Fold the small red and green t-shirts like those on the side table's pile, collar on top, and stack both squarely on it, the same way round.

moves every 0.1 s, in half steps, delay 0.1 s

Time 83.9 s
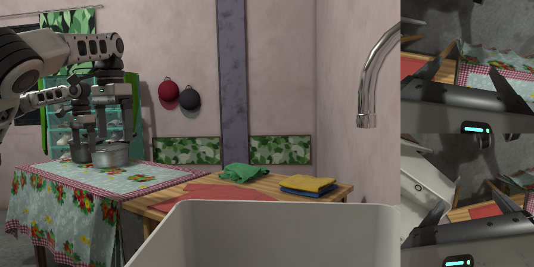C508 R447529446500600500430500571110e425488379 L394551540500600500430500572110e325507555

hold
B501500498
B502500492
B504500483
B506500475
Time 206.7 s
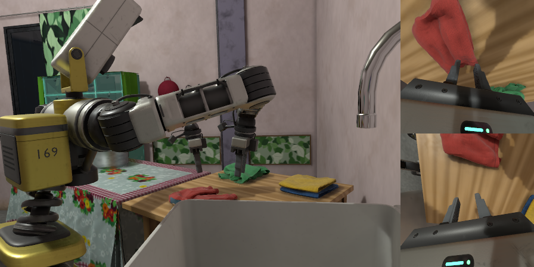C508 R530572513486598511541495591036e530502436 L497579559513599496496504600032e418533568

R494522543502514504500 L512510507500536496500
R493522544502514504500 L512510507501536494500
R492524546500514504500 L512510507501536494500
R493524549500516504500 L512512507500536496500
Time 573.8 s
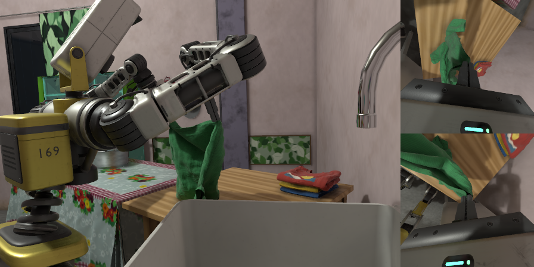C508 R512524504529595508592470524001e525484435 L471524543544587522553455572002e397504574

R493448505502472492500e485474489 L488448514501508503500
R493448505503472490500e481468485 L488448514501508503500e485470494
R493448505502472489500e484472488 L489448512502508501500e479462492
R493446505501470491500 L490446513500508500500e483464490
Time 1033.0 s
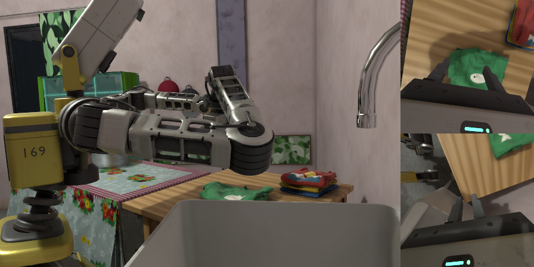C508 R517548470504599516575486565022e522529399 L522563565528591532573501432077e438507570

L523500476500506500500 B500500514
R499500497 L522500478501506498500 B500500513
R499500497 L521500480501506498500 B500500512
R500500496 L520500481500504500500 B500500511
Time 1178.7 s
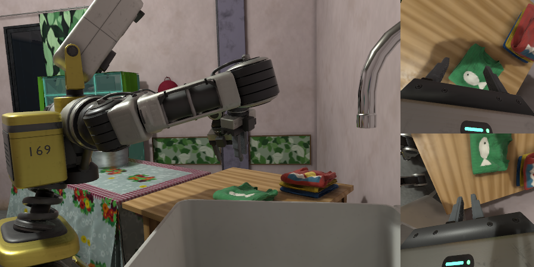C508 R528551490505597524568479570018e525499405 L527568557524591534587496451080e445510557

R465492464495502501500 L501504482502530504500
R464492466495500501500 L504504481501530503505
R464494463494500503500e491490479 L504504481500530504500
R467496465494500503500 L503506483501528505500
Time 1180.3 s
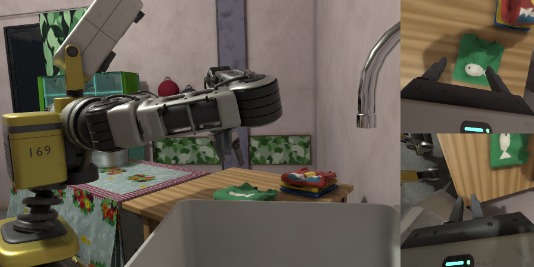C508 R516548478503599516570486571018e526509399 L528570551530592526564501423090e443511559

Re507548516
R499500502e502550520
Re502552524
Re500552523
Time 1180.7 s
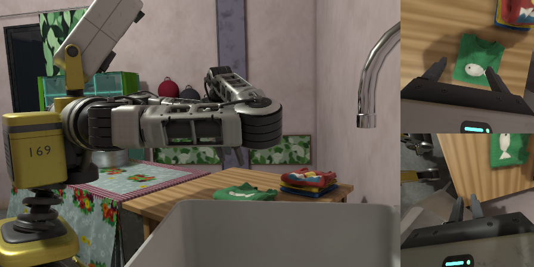C508 R516548478503599517570486571018e527520402 L528570551530592526564501423090e443512559

Re499546522
hold
hold
hold
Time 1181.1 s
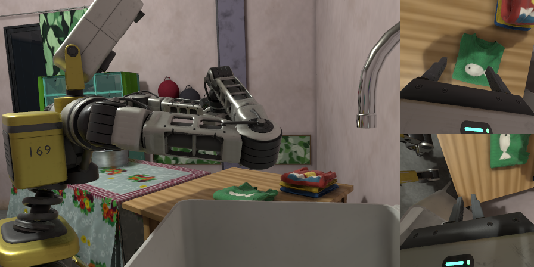C508 R515549478503599517570486571018e527529407 L528570551530592526564501423090e443511559

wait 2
L497500501
B500500499
R501500498 L499500502 B500500498
R502500497 L499500502500498500500 B500500497
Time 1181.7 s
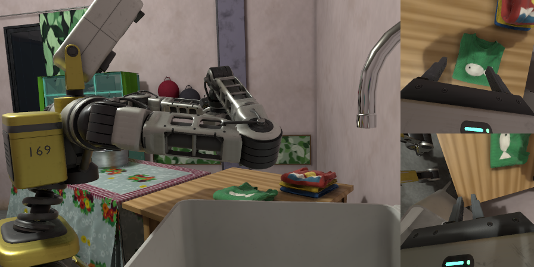C508 R515548478503599516570486570018e527529407 L528570551530592526564501423090e443511559

L498500503 B500500497
R499500497500502500500 L498500503 B500500496
R499500497 L495500504 B500500495
L494500506500498500500 B500500494
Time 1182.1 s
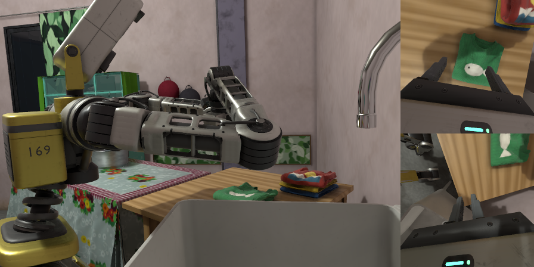C508 R516548476503599516571486569018e526529405 L528570550530592526564501423090e444511559

R501500498 L493500508 B500500493
R502500497 L492500509500498500500 B500500493
L491500511500498500500 B500500492
R499500497 L490500513500496500500 B500500491
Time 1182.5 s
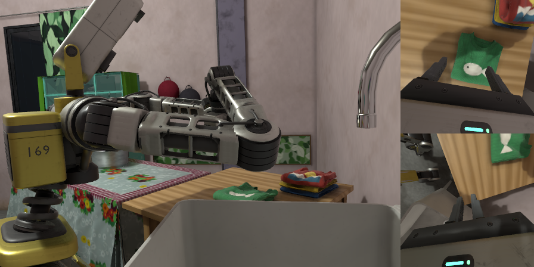C508 R517548473504599516572486568018e525529402 L529570550530592525563501423090e445511560

R499500497500502500500 L490500513e494492506 B500500490
L489500515500496500500 B500500490
R501500498 L487500515500496500500 B500500489
R502500497 L487500515500496500500 B500500488
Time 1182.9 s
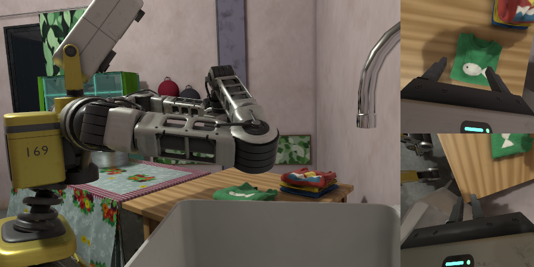C508 R517548470504599516575486565018e523529398 L529570549530592525563501422090e446510561

R500500496 L486500517500496500500 B500500487
L485500519500496500500 B500500487
R501500498500502500500 L485500519500496500500 B500500486
R501500498 L483500522500494500500 B500500485
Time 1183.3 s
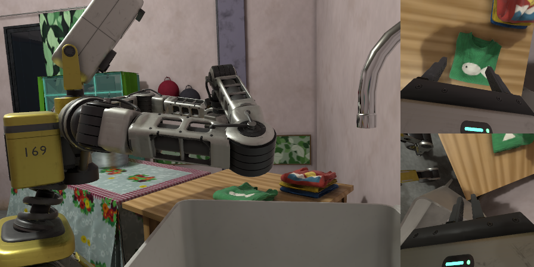C508 R517548465505599516577486562018e521529393 L530570548531592525562500422090e447510562

R499500497 L483500522500494500500 B500500484
R499500497 L482500524500494500500 B500500484
L480500523499494502500 B500500484
R501500498 L478500526499494502500 B500500483
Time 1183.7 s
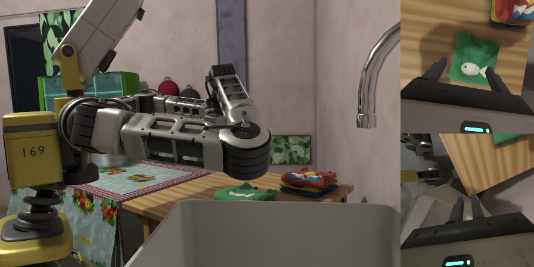C508 R518548460506599516581486558018e518529388 L531570548531592525562500422090e449510564

L478500526500494500500 B500500482
R499500497 L478500526502494501500 B500500482
R499500497500502500500 L477500528502492501500 B500500481
L477500528500492500500e478492518 B500500480
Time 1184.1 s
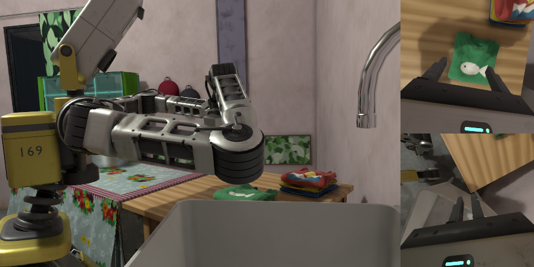C508 R518548453506599515583486553018e514529382 L531570547530592525562501421090e450510566

R501500498 L478500531500492500500 B500500480
L476500530500492500500 B500500480
L474500533500492500500 B500500479
R498500499 L474500533500492500500 B500500478
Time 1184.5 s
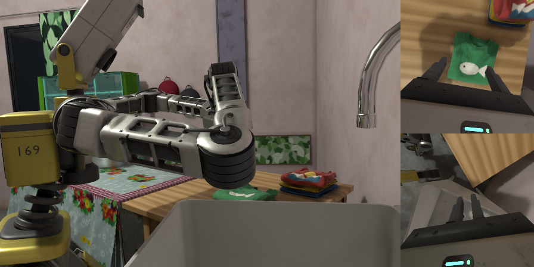C508 R518548447508599515587486547018e509528375 L531570546530592525562501421090e452509568

R499500497 L474500533500492500500 B500500478
L473500535500492500500 B500500478
L471500534500492500500 B500500478
L470500536500492500500 B500500477
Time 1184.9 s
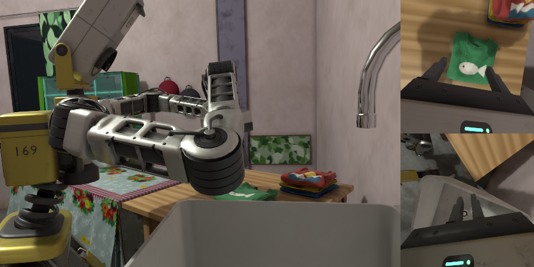C508 R517548439509599514590486541018e503528368 L532570546531592525561501421090e454509570

R499500497500502500500 L472500537500492500500 B500500477
L472500537500490500500 B500500476
L470500536500490500500e470494520 B500500476
L469500538500490500500 B500500476
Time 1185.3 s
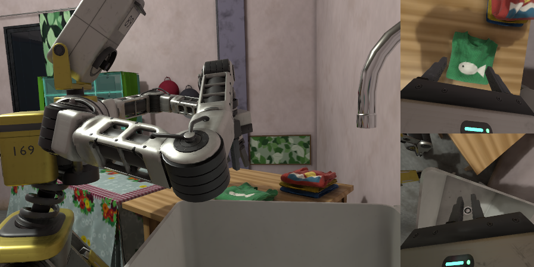C508 R515548432510599514593486534018e497528362 L532570546531592524561500421090e455509572

L470500540500490500500 B500500476
L470502540501490503500 B500500475
R499500497 L469500538501492503500 B500500475
L469500538500492500500 B500500475
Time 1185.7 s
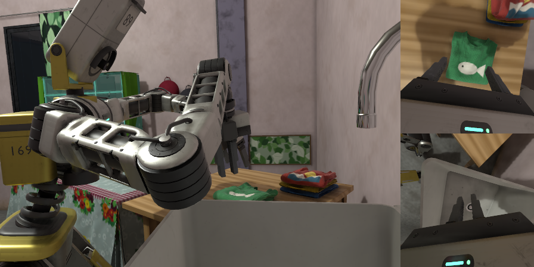C508 R513548424511599513595486527018e490528356 L532570545531592525561501421090e457509573

L467500541500490500500 B500500475
L469500542500490500500 B500500475
L470500540500490500500 B500500475
L467500541500490500500 B500500475
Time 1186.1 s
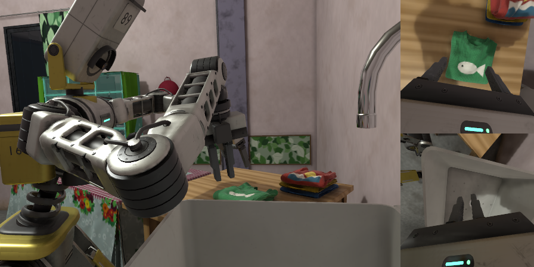C508 R510548416512599512597486520018e481528350 L533570545531592524560501420090e459510575

L467500541500490500500 B500500474
L468500539500490500500 B500500474
L468500539500490500500 B500500475
L467500541500490500500 B500500475
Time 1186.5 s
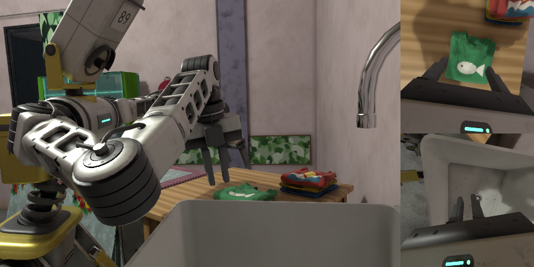C508 R507548408513599511598486512018e473528345 L533570544531592524560501420090e460511576

L468500544500490500500 B500500475
L469500542500490500500 B500500474
L470500540500490500500 B500500475
L468500539502490501500 B500500475
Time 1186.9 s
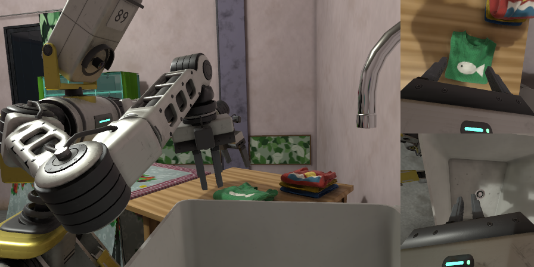C508 R503548401513599510599486505018e464528340 L533570545531592524560500420090e460513577

L467500541502490501500 B500500475
L467500541500490500500 B500500475
L469500542500490500500 B500500476
R502500501 L470500540500490500500 B500500476
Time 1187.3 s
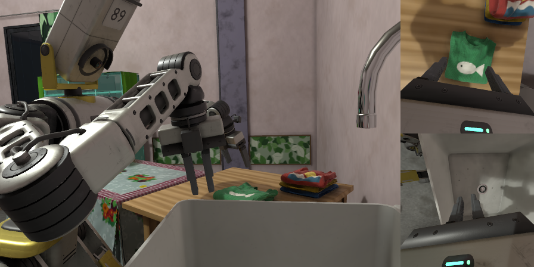C508 R499548394514599509599486497018e455528337 L533570544531592524560501420090e460515577

L470500540500490500500 B500500476
L469500538500490500500 B500500477
L469500538500490500500 B500500477
L471500539499490502500 B500500477
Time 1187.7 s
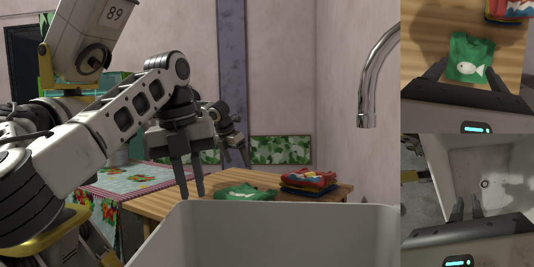C508 R494548388515599508599486490018e447528334 L533570544531592524560501420090e460517577

L471500539499492502500 B500500477
R501500503 L472500537500492500500e458516508 B500500478
L472500537500490500500e461518508 B500500479
L472500537502490501500e464518507 B500500479
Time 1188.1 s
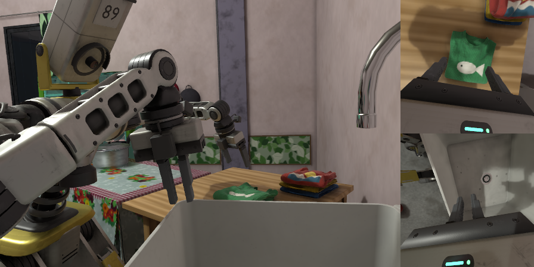C508 R490549383515599507598486483018e439529332 L533570544531592524560500420090e459520576

R502498501 L473500535502492501500 B500500479
R502500501500498500500 L474502533500492500500 B500500479
L474502533500492500500 B500500480
L474500533500492500500 B500500481
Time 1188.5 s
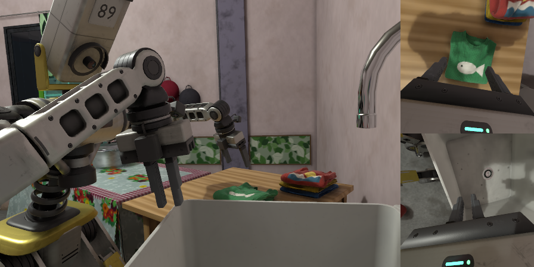C508 R485548378516599506596486478018e431529330 L533570545531592524560501420090e459524575

R502500501 L474498533500492500500 B500500482
L475500532500492500500 B500500482
R501500503 L476500530500492500500 B500500482
L479500529500494500500 B500500483
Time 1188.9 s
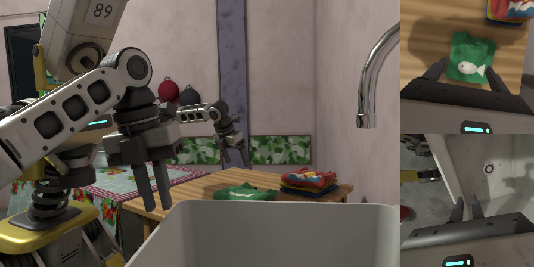C508 R481548374516599505595486472018e425529330 L532570545531592524560501420090e457526574

R502500501 L479500529500494500500e469514501 B500500484
R503500502 L477500528500492500500e467516502 B500500484
R502500501500498500500 L478500526500492500500 B500500484
R502500501 L482500524500494500500 B500500485
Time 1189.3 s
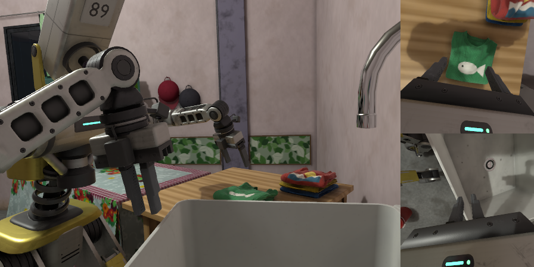C508 R477548371516599505594486468018e419529329 L532570545531592524561501420090e456528572

R502500501 L482500524500494500500 B500500487
R503500502 L481500526500494500500 B500500487
L482502524502494501500 B500500488
R502500501 L484500521 B500500488
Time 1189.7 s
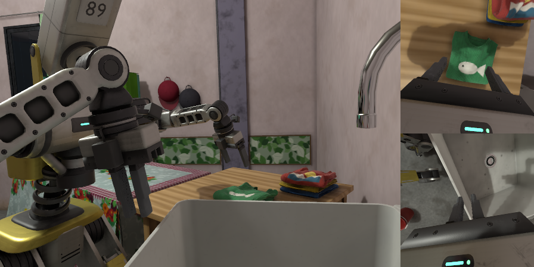C508 R474548369516599504592486465018e414529329 L532570546531592524561500421090e455530571

L486500520500496500500e480512498 B500500489
R501500503500498500500 L486500520500494500500 B500500490
L485500519500494500500 B500500491
R502500501 L486500517500496500500 B500500491
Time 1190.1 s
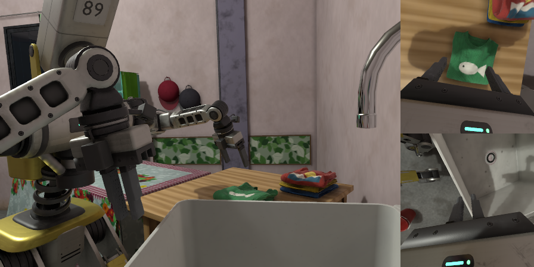C508 R471548367517599504591486462018e410529329 L532570546531592525561501421090e454531569

R502500501 L488500514 B500500492
R503500502 L490500513500498500500 B500500493
L489500515500496500500 B500500494
R502500501 L490500513500496500500 B500500494
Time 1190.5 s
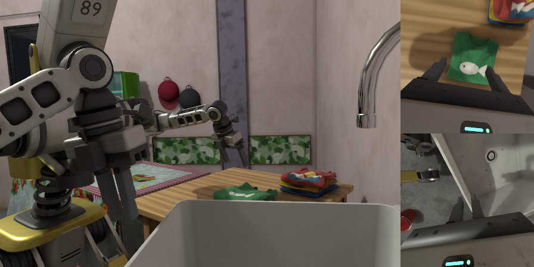C508 R470548366517599503591486460018e408529330 L531570547531592525561501421090e453532568

R502500501500498500500 L492500509 B500500495
R503500502 L493500508500498500500 B500500496
R503500502 L493500508 B500500497
L493500508500498500500 B500500498
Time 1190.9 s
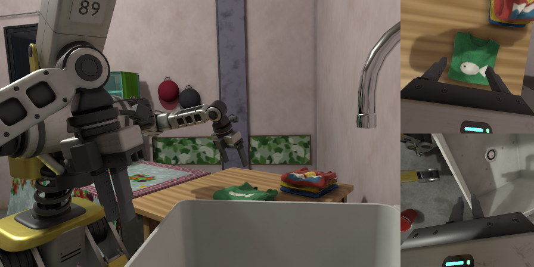C508 R469548365517599503590486459018e406529330 L531570547530592525562501421090e451532567

R502500501 L496500507 B500500498
R503500502 L497500505500498500500e497508498
R503500502500498500500 L498500503
L498500503
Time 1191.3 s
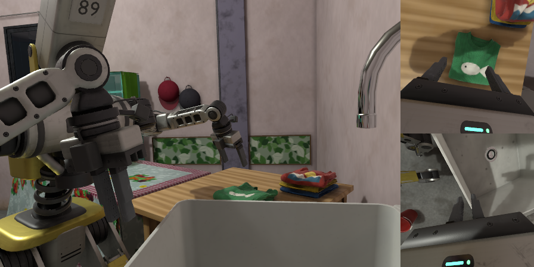C508 R469548365517599503590486459018e406529330 L530570548530592525562501422090e451532567

hold
hold
L517518498501500498500e516510500
L533536496e527508502
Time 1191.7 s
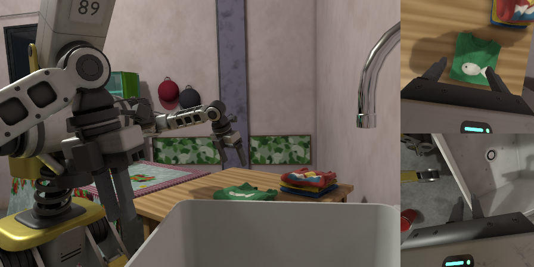C508 R469548366517599503590486460018e406529330 L530570548530592525562501422090e450533567

L540542495501502498500e529500503
L537538496502502497500e528496500
L531538495502502497500e523500500
L528536495e521498500
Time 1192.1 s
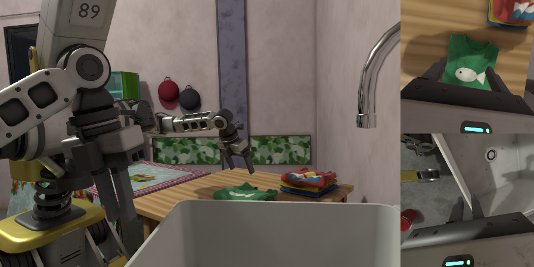C508 R469548366517599503590486460018e407529330 L538579547532591526562501421090e458533567

L520534498502502497500e517498498
L514532499e510502499
L508530498
L505528499
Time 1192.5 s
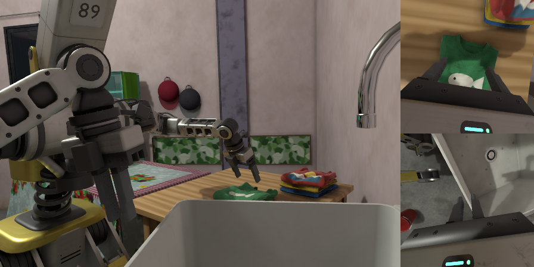C508 R469548366517599503590486460018e407529330 L542586547534590527561500421090e460533567

L504528498
L503528499
L503526499
L503524499
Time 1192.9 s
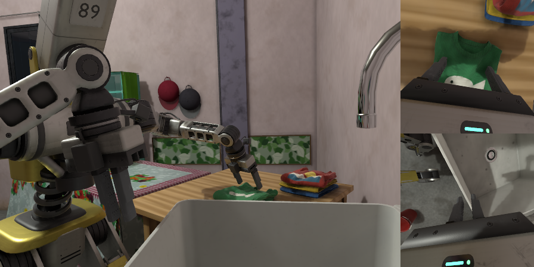C508 R469548366517599503590486460018e407529330 L543592546534590527561500421090e462533567

L503524499e503506499
L502522501
L502520501
L501518498500502500500
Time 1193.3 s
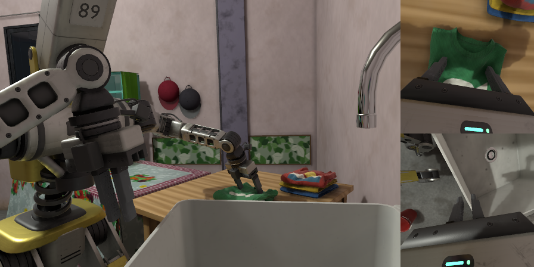C508 R469548366517599503590486460018e407529330 L544598546534590527561500421090e464534567

L501510498
hold
hold
hold
hold
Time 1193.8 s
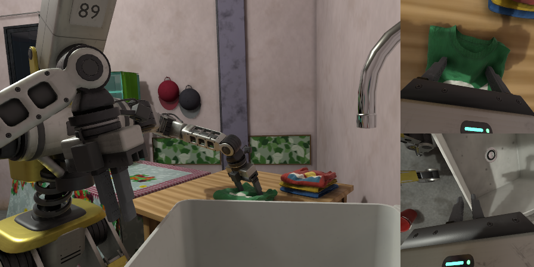C508 R469548366517599503590486460018e407529330 L544599546535590526560500420090e464533566

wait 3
L500502500
hold
L500502500
L500502500
L500504500
hold
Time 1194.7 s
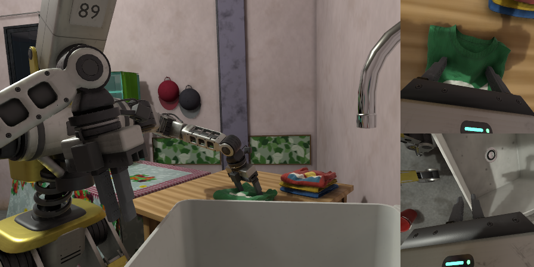C508 R469548366517599503590486460018e407529330 L544600546535590526560500420090e464533566

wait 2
L500502500
hold
L499504502
L497502505500498500500
L494502510
L491502516501498498500
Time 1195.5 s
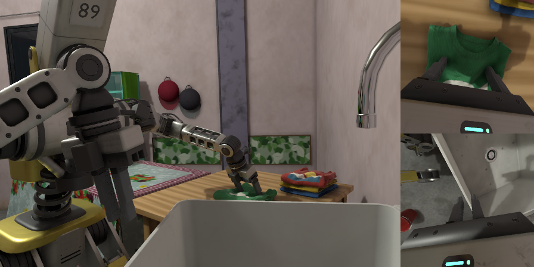C508 R469548365517599503590486460018e407529330 L544600547535590526560500420090e464533567

L490502522
L489504524
L488504525500498500500
L486504529
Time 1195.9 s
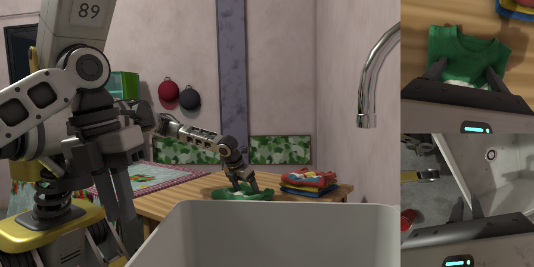C508 R469548365517599503590486460018e407529330 L542601551535590527561500421090e459533567

L486504531
L486504531502498501500
L486504531
L488504532500498500500
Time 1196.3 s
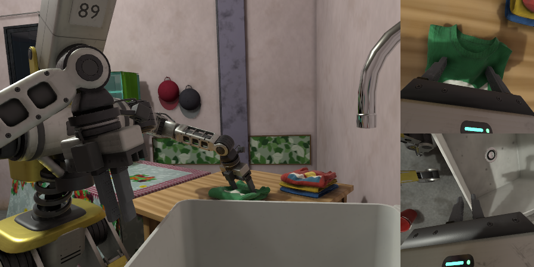C508 R469548365517599503590486460018e407529330 L539601556535590527562500422090e455532567

L492504530501498498500
L493504528
L495504529502498501500
L499506530500496500500
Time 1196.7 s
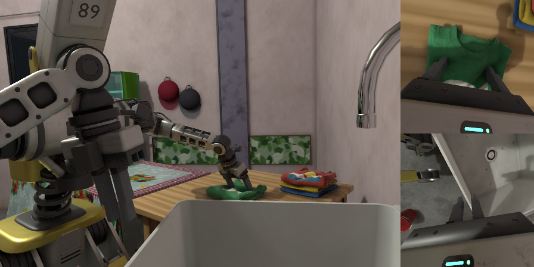C508 R469548365517599503590486460018e407529330 L537601563536589528563500422090e451532568

L503506532
L503504534503498499500
L507504536503498499500
L509506537
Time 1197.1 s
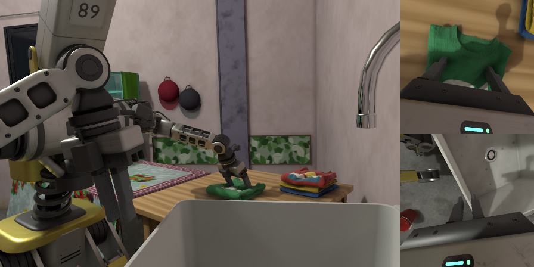C508 R469548365517599503590486460018e407529330 L537601569536589529564500423090e451531568

L511506537500496500500
L513504538
L516506537501498498500
L516504537501498498500
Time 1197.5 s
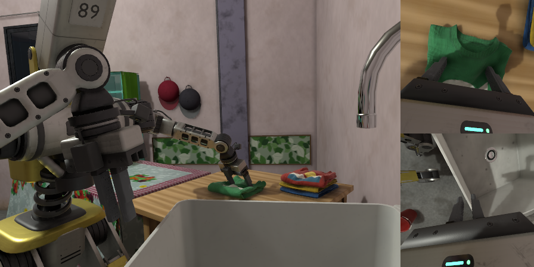C508 R469548365517599503590486460018e407529330 L540601577535588530566500425090e453529568

L516504532
L518506529503498499500
L519504527
L519504527
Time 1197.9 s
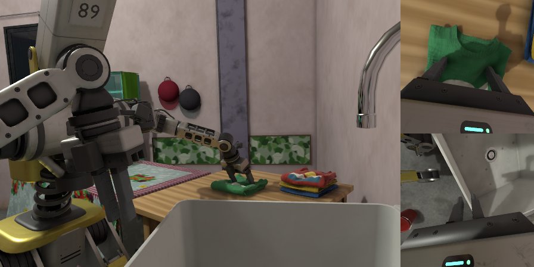C508 R469548365517599503590486460018e407529330 L543601583536588532567500425090e455529568

L520506525500498500500
L518506524501498498500
L519504523
L520504525
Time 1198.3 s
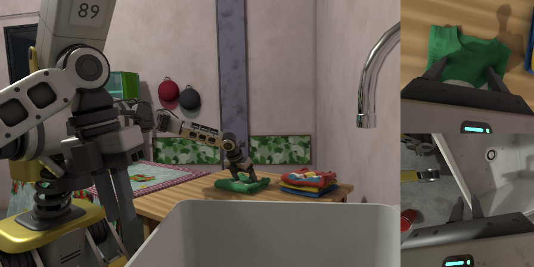C508 R469548365517599503590486460018e407529330 L547601588536587533567500426090e459529568

L520506525
L521504524501498498500
L519504523
L519504523
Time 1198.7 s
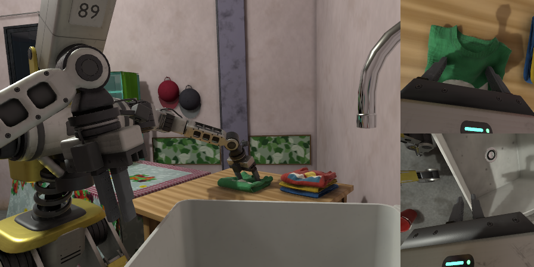C508 R469548365517599503590486460018e407529330 L551601593536587533568500427090e463528567

L519504523
L521504524503500499500
L521504524
L520504521501500498500
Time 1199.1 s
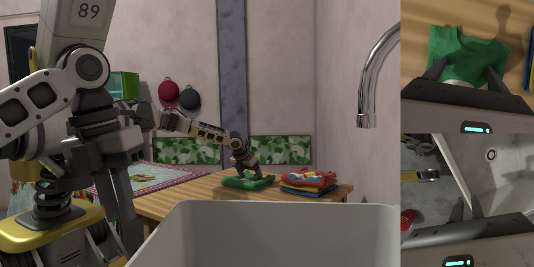C508 R469548365517599503590486460018e407529330 L554601598536587534568500427090e468528567

L520504521
L520504521
L520506521501498498500
L520504521
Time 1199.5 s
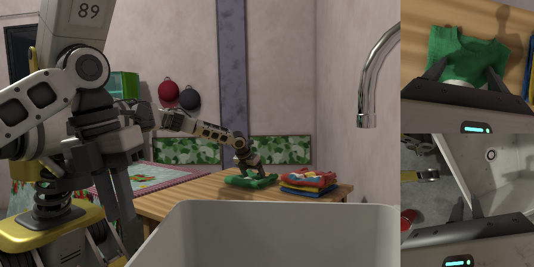C508 R469548365517599503590486460018e407529330 L558601603537586534568500427090e473528565

L519504523
L522504522
L520504521503500499500
L519504520
